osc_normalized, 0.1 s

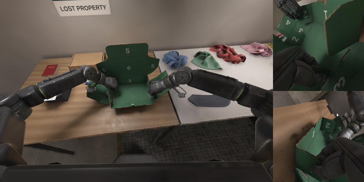R 462 -102 69, 23 10 -97, -12 99 8, 0, tips 13 32 104, 17 43 104, 5 42 105, -10 40 103, -23 40 92. L 528 140 28, 21 3 -98, 0 100 3, 0, tips 13 -34 104, 17 -45 105, 3 -42 105, -11 -40 101, -22 -40 91. Base. Head -1 53. Camera 126 -2 554, 60 -1 -80, -2 -100 0

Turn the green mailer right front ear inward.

[0.039, 0.006, -0.019, -0.036, 0.067, 0.000, 1.00, 0.000, 0.000, 0.000, 0.000, 0.000, 0.000, 0.000, 0.000, 0.000, 0.000, 0.000, 0.000, 0.000, 0.000, 0.000, 0.000, 0.000, 0.000, 0.000, 0.000, 0.000, 0.99, 0.000, 0.000, 0.000, 0.000, 0.000, 0.000, 0.000, 0.000, 0.000, 0.000, 0.000, 0.000, 0.000, 0.000, 0.000, 0.000, 0.000, 0.000, 0.000, 0.000]
